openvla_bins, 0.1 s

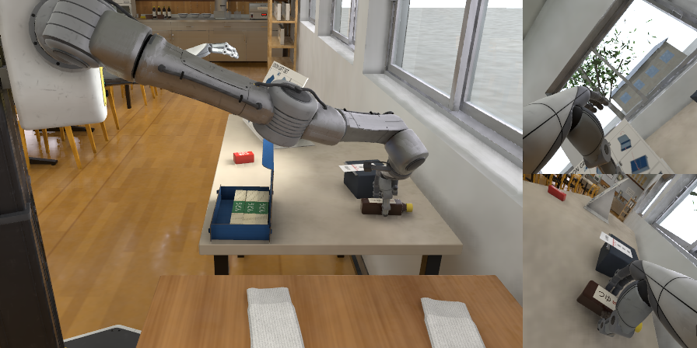R 329 83 1227, 0 89 45, 8 -44 89, 53, tips 13 16 134, 26 86 135, 7 86 135, -11 43 72. L -133 -361 1566, 74 52 44, -66 68 32, 104, tips 8 17 129, 24 -120 130, 7 -120 131, -11 -121 127. Base. Camera 573, 0 -92 -39

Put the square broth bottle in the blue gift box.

128 128 128 128 128 128 124 129 130 128 128 127 128 128 126 128 128 128 128 128 128 128 128 128 128 255 128 128 128 128 128 128 128 128 128 128 128 128 128 128 128
